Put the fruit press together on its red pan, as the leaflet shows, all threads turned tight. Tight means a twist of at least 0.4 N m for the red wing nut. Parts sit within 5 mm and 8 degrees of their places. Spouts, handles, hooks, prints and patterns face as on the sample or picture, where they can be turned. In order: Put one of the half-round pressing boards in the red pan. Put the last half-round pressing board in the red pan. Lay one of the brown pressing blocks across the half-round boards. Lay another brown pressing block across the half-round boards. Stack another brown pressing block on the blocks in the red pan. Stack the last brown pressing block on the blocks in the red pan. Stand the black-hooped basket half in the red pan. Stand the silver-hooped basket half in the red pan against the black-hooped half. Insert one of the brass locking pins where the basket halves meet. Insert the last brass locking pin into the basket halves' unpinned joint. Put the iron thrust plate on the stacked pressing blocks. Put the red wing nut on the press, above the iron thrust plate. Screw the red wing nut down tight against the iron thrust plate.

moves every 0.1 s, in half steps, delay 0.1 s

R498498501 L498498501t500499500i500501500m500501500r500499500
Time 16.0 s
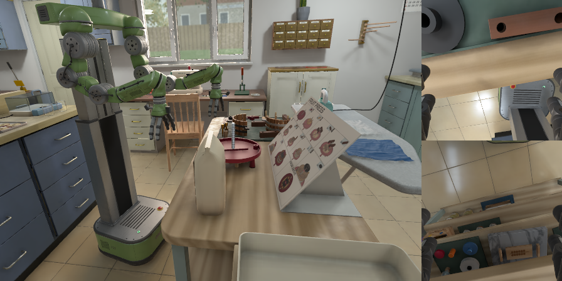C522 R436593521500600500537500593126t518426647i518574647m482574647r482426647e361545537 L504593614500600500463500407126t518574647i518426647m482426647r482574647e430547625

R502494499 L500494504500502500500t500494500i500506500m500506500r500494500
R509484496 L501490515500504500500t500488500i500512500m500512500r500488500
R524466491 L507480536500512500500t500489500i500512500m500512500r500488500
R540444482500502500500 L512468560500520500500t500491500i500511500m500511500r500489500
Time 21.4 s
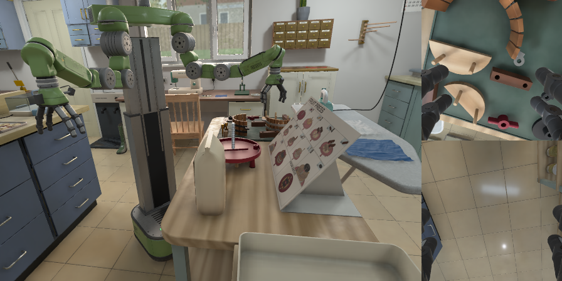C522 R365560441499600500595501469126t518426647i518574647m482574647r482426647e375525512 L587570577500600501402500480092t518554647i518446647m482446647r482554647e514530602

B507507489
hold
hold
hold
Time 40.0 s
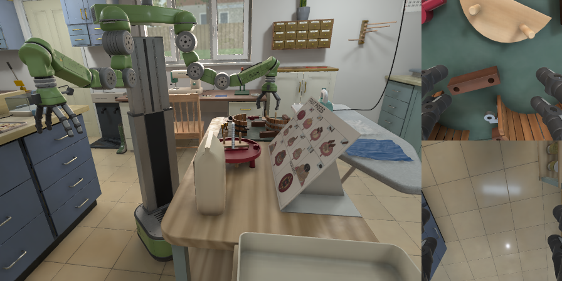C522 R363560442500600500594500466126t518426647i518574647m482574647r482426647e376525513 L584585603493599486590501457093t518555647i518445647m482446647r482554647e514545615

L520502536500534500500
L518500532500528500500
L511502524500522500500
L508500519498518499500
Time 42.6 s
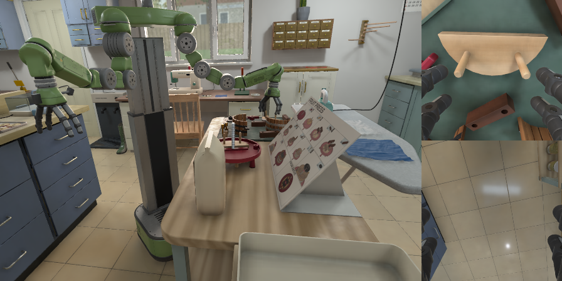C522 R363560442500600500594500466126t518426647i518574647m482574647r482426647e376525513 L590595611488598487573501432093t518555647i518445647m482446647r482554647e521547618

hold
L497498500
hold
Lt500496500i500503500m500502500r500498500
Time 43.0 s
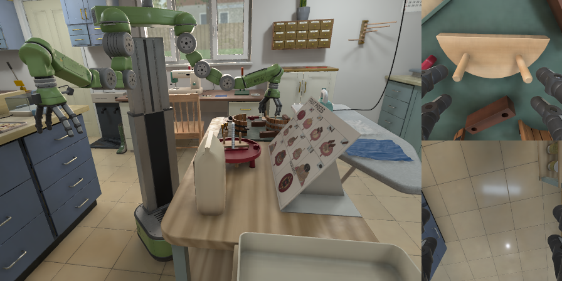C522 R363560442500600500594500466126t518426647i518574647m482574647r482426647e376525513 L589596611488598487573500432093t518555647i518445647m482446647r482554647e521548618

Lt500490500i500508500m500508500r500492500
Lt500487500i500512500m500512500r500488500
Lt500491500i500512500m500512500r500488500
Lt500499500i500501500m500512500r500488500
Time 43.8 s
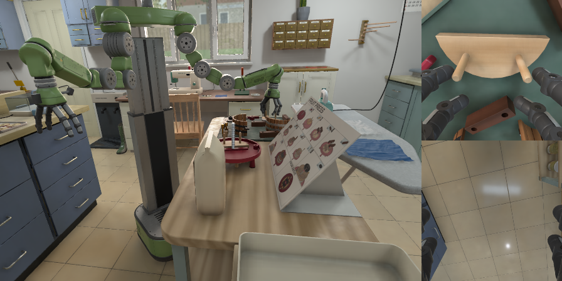C522 R363560442500600500594500466126t518426647i518574647m482574647r482426647e376525513 L589596611488598487573500432083t518551647i518452647m482467647r482533647e521548618

Lt500496500i500501500m500502500r500498500
Lt500497500i500503500m500503500r500497500
Lt500493499i500510499m500506499r500494499
Lt500488499i500519498m500514497r500486497
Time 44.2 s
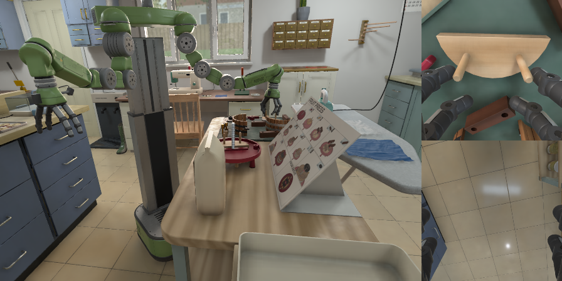C522 R363560442500600500594500466126t518426647i518574647m482574647r482426647e376525513 L589596611488598487573500432077t518548647i518454647m482471646r482529646e521548618

Lt500487499i500520498m500514496r500486496
Lt500485499i500522497m500512497r500488497
Li500522497
Lm500503500r500497500
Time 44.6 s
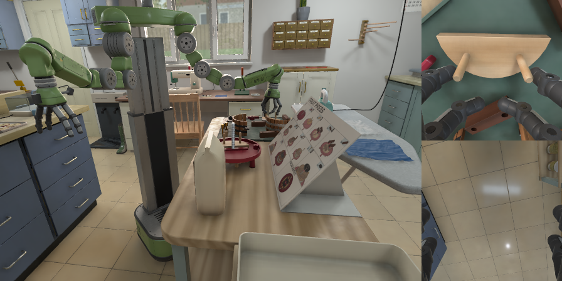C522 R363560442500600500594500466126t518426647i518574647m482574647r482426647e376525513 L589596611488598487573500432075t518546646i518456646m482486642r482514642e521548618

hold
hold
L499490502
L499476502
L497450500
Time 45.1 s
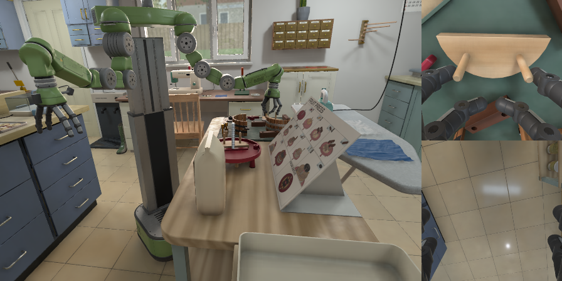C522 R363560442500600500594500466126t518426647i518574647m482574647r482426647e376525513 L589595611488598487573500432075t518546646i518456646m482488643r482512643e521548618

L494428495
L489408481500498500500
L480404464500494500500
L470412441500490500500
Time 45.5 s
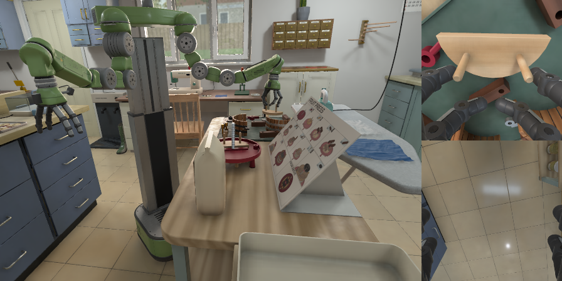C522 R363560442499600500594500466126t518426647i518574647m482574647r482426647e376525513 L588580609488599487574500433075t518546646i518456646m482488643r482512643e521540617

L459430422500488500500
L453452407499486502500
L451466400499486502500
L451476398499486502500
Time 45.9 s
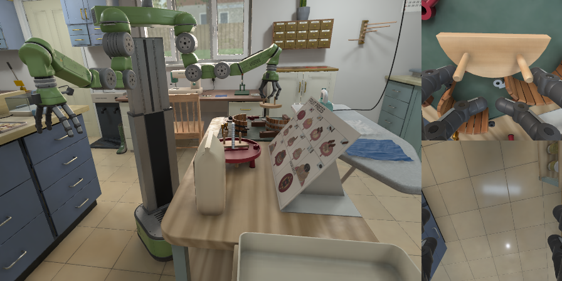C522 R363560442500600500594500466126t518426647i518574647m482574647r482426647e376525513 L580567592490599486580500440075t518546646i518456646m482488643r482512643e514528611

L451478398499484502500
L451480398499484502500
L450478399499484502500
L450478399499484502500
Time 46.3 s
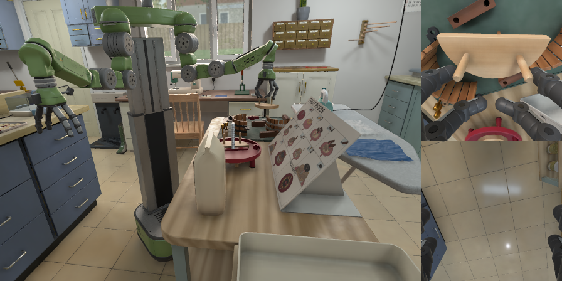C522 R363560442500600500594500466126t518426647i518574647m482574647r482426647e376525513 L570563571492599485586500449075t518546646i518456646m482488643r482512643e507526604

L451478400499484502500
L451478400499486502500
Re501502498 L451478400499486502500e481476462
L451478400499484502500e487480459
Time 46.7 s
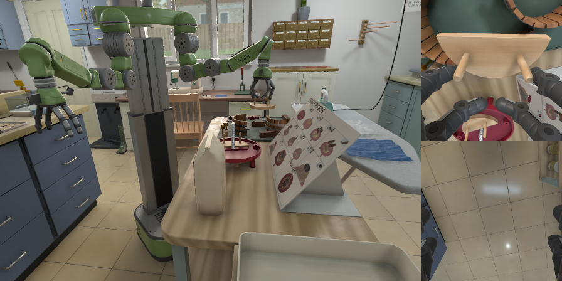C522 R363560442500600500594500466126t518426647i518574647m482574647r482426647e376525513 L560559550493599485591500458075t518546646i518456646m482488643r482512643e502523596

Re500502497 L451476400498484499500e488482457
L451478400498484499500
L451476400497486500500
L453478402499486502500
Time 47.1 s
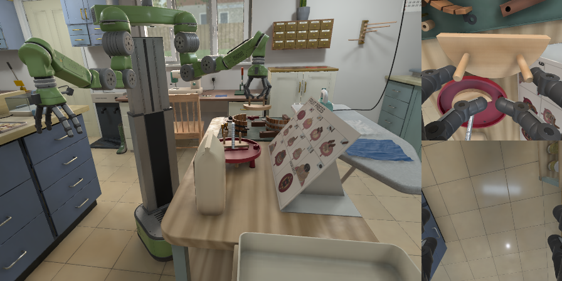C522 R362560442499600500594500466126t518426647i518574647m482574647r482426647e376525513 L550554528495599484595500469075t518546646i518456646m482488643r482512643e499518588

L453476402500484500500
L453478402498484499500
L451478403497484500500
L451476403497484500500
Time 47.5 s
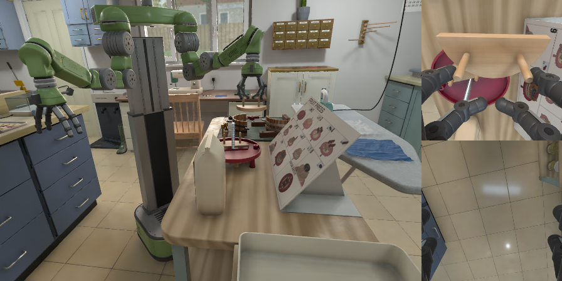C522 R363560442500600500594500466126t518426647i518574647m482574647r482426647e376525513 L541550507496599484598500480075t518546646i518456646m482488643r482512643e497513576

L453476402498484499500
L451476400498486499500e493478428
L453480402497486500500e491478427
L453490402497484500500e489476430
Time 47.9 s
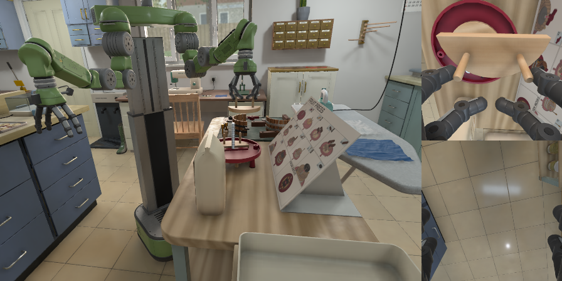C522 R362561442500600500594500466126t518426647i518574647m482574647r482426647e376526513 L530546486498599483600500491075t518546646i518456646m482488643r482512643e495507563

Re500498497 L455506406497484500500e487484429
L461542423498486499500
L473572443498490499500
L486592469497492500500
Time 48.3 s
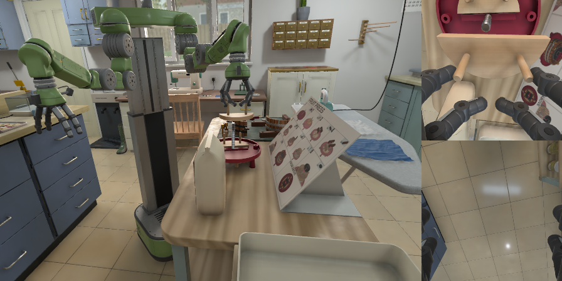C522 R362560441500600500594500466126t518426647i518574647m482574647r482426647e376526513 L521550467500599484600500501075t518546646i518456646m482488643r482512643e493504549

L496598489
L500594503
L502580507498498499500
L502562507
